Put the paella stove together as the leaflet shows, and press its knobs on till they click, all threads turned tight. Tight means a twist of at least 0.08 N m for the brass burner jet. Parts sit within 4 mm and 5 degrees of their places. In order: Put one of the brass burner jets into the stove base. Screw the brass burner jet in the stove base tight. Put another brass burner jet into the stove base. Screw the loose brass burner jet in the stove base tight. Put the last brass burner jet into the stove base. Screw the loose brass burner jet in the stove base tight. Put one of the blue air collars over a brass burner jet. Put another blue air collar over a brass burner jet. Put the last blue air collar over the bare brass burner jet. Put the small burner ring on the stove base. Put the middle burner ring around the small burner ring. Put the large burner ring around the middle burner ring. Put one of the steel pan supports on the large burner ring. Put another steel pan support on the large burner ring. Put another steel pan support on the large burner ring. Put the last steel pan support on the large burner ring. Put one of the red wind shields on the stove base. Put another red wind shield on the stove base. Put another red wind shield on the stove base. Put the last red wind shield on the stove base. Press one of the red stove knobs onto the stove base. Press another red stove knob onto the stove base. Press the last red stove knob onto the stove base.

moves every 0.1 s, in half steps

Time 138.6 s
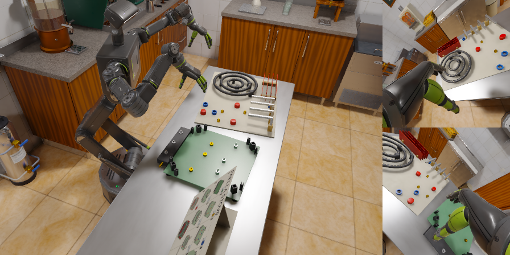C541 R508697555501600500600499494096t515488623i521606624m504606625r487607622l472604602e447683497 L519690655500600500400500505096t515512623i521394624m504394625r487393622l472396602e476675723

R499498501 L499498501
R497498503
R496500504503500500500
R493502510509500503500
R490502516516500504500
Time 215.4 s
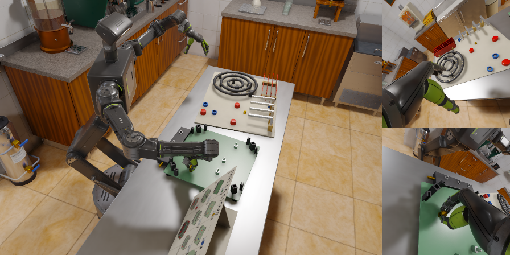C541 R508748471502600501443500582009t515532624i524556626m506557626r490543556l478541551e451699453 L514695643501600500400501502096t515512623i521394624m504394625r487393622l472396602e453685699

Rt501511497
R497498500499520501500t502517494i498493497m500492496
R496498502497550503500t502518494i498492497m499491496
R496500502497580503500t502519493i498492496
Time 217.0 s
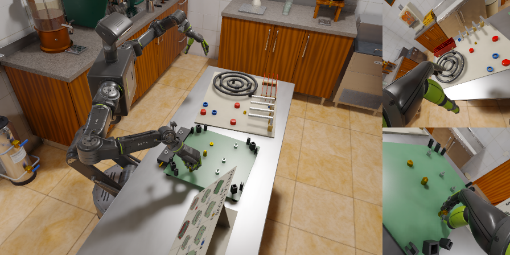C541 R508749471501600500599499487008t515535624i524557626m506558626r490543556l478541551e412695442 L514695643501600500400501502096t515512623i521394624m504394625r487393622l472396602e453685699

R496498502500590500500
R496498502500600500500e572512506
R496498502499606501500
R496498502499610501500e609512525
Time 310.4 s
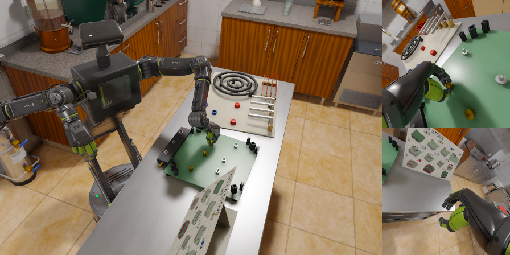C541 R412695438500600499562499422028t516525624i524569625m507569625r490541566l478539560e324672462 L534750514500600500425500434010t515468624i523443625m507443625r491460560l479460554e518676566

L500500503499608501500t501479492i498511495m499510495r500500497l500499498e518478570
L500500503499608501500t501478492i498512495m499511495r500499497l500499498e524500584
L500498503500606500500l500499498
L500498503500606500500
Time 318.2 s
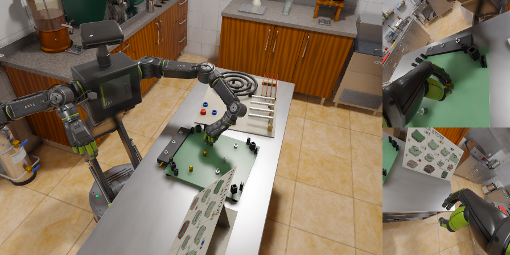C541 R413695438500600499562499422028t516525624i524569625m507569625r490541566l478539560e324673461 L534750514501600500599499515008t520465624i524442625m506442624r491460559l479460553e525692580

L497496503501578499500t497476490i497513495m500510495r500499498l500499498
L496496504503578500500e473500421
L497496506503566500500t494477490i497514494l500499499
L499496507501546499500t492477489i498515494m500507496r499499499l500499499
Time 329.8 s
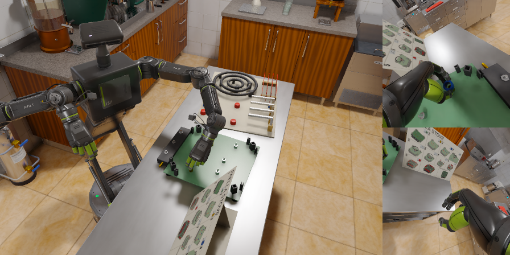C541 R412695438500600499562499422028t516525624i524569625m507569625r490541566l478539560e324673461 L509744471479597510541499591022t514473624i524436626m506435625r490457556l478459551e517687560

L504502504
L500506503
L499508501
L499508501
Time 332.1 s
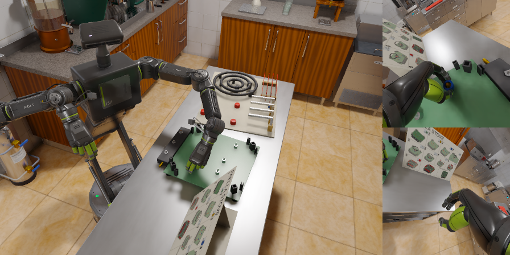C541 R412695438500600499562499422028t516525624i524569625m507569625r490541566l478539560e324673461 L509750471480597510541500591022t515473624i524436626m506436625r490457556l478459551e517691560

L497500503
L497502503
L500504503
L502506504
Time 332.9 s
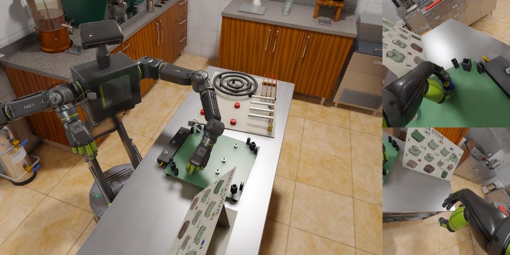C541 R412695438500600499562499422028t516525624i524569625m507569625r490541566l478539560e324673461 L509753471480597510541500591022t515473624i524436626m506436625r490457556l478459551e517692560

L500498503
Lt502489498
hold
hold
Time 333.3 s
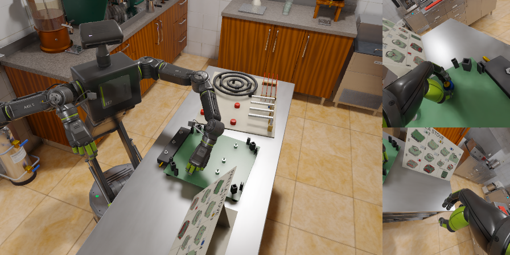C541 R412695438500600499562499422028t516525624i524569625m507569625r490541566l478539560e324673461 L509753471480597510541500591022t515473625i524436626m506436625r490457556l478459551e517693560

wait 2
Lt502490498
L500498503t501495499i499504499m500501500
L500496503t500501500i500499500m500499500
Lt500502500i500498500m500498500
Lt500504500i500496500m500496500
Lt500511499i500488499m500489500r500501502l500501501
Lt500509499r500501504l500501503
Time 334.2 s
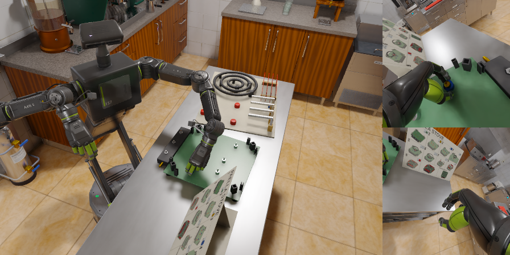C541 R412695438500600499562499422028t516525624i524569625m507569625r490541566l478539560e324673461 L509752471480597510541499591033t514478625i524430626m506430625r490457556l478459551e517692560

Lt500505500i500493500r500503505l501503504
L500496503r500501506l501501505
L503484503r500500504
L506468500r500500504l500500502
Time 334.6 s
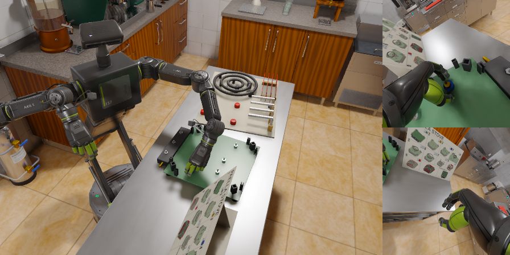C541 R412695438500600499562499422028t516525624i524569625m507569625r490541566l478539560e324673461 L509751471480597510541499591045t514483625i524423626m506424625r490459563l479461557e517692560

L506450500i500501500r500500502l500500502
L500440503r500500502
L496442504r500500501l500500502
L494456506
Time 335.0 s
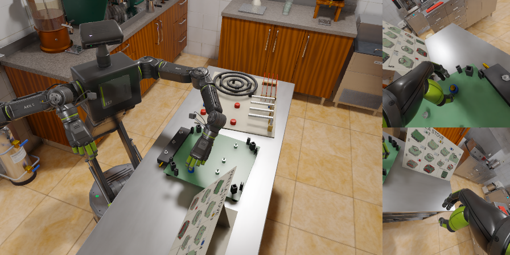C541 R412695438500600499562499422028t516525624i524569625m507569625r490541566l478539560e324673461 L509740471480598510541500591045t514483625i524424626m506424625r490459566l478461559e517687560

L496476504
hold
hold
hold
B497505500
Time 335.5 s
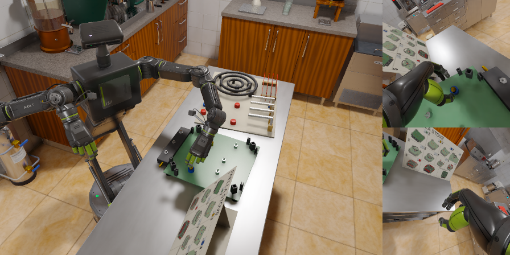C541 R412695438500600499562499422028t516525624i524569625m507569625r490541566l478539560e324673461 L509738471480597510541500591045t514483625i524424626m506424625r490460566l478461559e517686561

L499496504 B492514500
B485526499
B479537499
L505496513 B474546499
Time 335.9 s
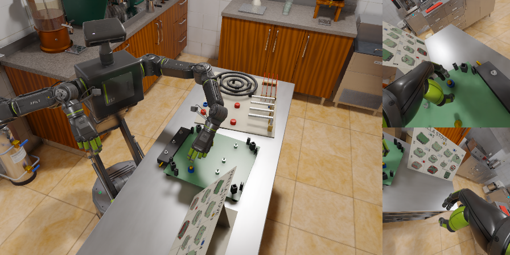C541 R416695448501600500562499422028t516525624i524569625m507569625r490541566l478539560e328673472 L512737481480597510542499591045t514483625i524424626m506424625r490460566l478461559e522686572

B471551499
B469554499
B470554499
B471552499
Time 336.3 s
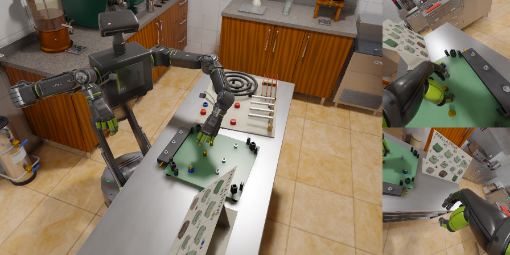C541 R425695474500600499562499422028t516525624i524569625m507569625r490541566l478539560e337673497 L522737506480597509542500591045t514483625i524424626m506424625r490460566l478461559e531686596

B474545499
B479537499
B484528500
B491516500
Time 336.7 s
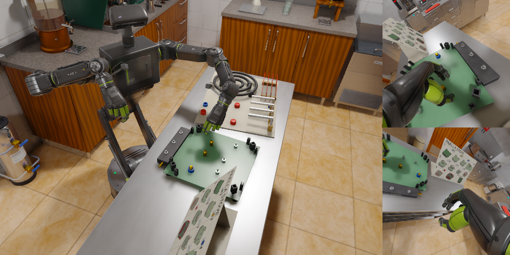C541 R433695492500600499562499421028t516525624i524569625m507569625r490541566l478539560e344673515 L529737525480597509542500591045t514483625i524424626m506424625r490460566l478461559e538686613

hold
hold
hold
hold
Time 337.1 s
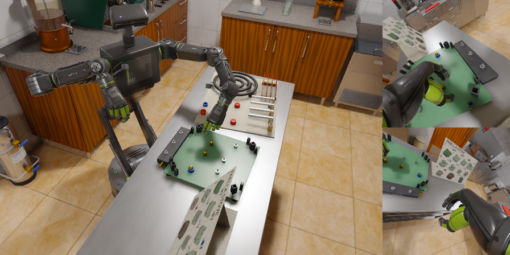C541 R432696491500600500562499421028t516525624i524569625m507569625r490541566l478539560e345673516 L529738524480597510542499591045t514483625i524424626m506424625r490460566l478461559e538686614

hold
hold
hold
hold
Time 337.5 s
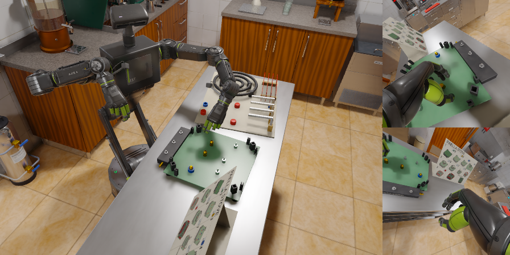C541 R433695493500600499562499422028t516525624i524569625m507569625r490541566l478539560e345673516 L530737525480598510542500591045t514483625i524424626m506424625r490460566l478461559e539686615

hold
hold
L499488524499506499500
L500480550497514497500
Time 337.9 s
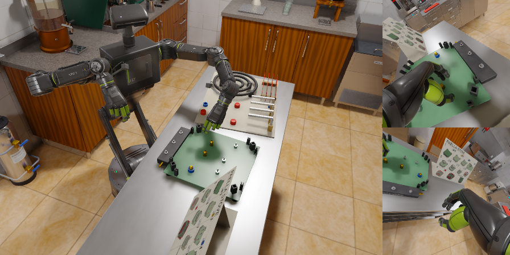C541 R432695492500600499562499421028t516525624i524569625m507569625r490541566l478539560e344673516 L529737526480598510544500590045t514483625i524424626m506424625r490460566l478461559e539685616

L502476579497524497500
L499480599497534494500
L499486610496544493500e523496574
L498490617494550492500e519494576
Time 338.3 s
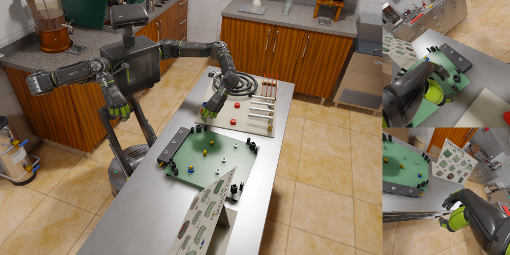C541 R433695493500600499562499421028t516525624i524569625m507569625r490541566l478539560e344673516 L529733546487599511564500577045t514483625i524424626m506424625r490460566l478461559e545684631

L498494620493554493500
L498496620493556496500
L498498620493556496500
L498502620491556495500e503508575
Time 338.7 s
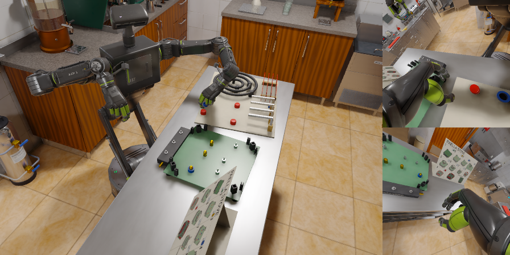C541 R433695493500600499562499421028t516525624i524569625m507569625r490541566l478539560e345673516 L529732571496600508589500546045t514483625i524424626m506424625r490460566l478461559e547686649

L500508622491554497500e499508576
L500514616493550499500m501500500
L501532603493542499500
L500546583494534500500
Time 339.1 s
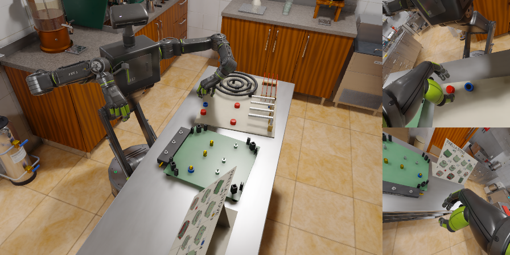C541 R433695493500600499562499421028t516525624i524569625m507569625r490541566l478539560e345673516 L530736594501600501599499512045t514483625i524424626m506424625r490460566l478461559e546689666

L500550555499522501500
L499542527500512500500
L499524507
hold
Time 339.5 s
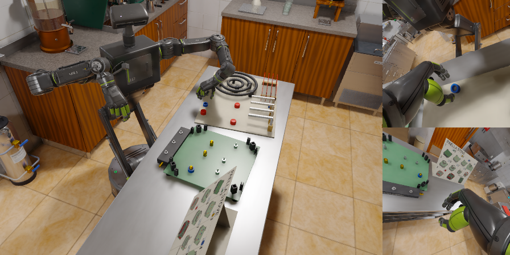C541 R433695493500600499562499421028t516525624i524569625m507569625r490541566l478539560e345673516 L530745602501600500600499501045t514483625i524424626m507424625r490460566l478461559e545692671

hold
hold
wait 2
L499498501
L497498500
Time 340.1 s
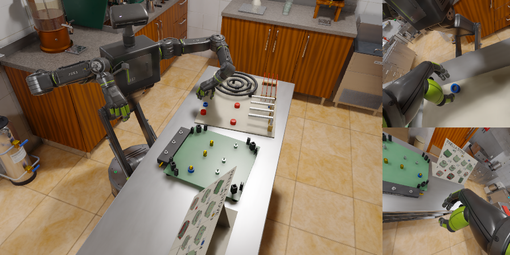C541 R433695493500600499562499421028t516525624i524569625m507569625r490541566l478539560e345673516 L530745602501600500600499501045t514483625i524424626m507424625r490460566l478461559e545692671

hold
hold
hold
L499512501
L499528501
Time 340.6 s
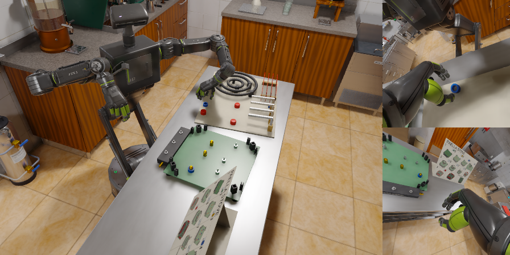C541 R433695493500600499562499421028t516525624i524569625m507569625r490541566l478539560e345673516 L529746602501600500600499501045t514483625i524424626m507424625r490460566l478461559e545693671

L499540501
L499542501
L499536501
L499524501
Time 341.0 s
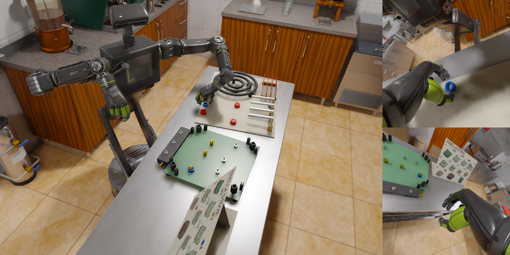C541 R433695493500600499562499421028t516525624i524569625m507569625r490541566l478539560e345673516 L529755602501600500600499501045t514483625i524424626m507424625r490460566l478461559e546695670

Re500502500 L499512501e500496500
hold
hold
L499498501499500501500
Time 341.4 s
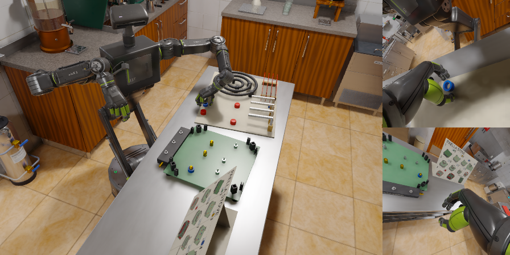C541 R433695493500600499562499421028t516525624i524569625m507569625r490541566l478539560e345673516 L529757602501600500600499501045t515483625i524424626m507424625r490460566l478461559e546695670

hold
hold
Lt500494500i500506500m500505500
hold
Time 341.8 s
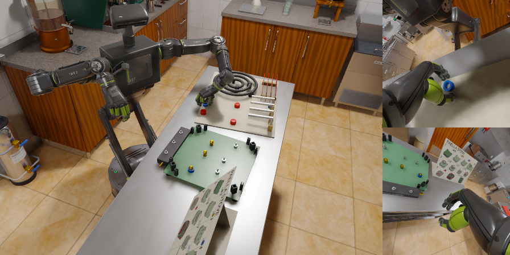C541 R433695493500600499562499421028t516525624i524569625m507569625r490541566l478539560e345673516 L529757602500600499600500501039t515481625i524427626m507426625r490460566l478461559e546695670

Li499506500
Lt500495500i499506500m500504501
Lt500495500i500506500m500504501
Lt500495500i500506500m500505500
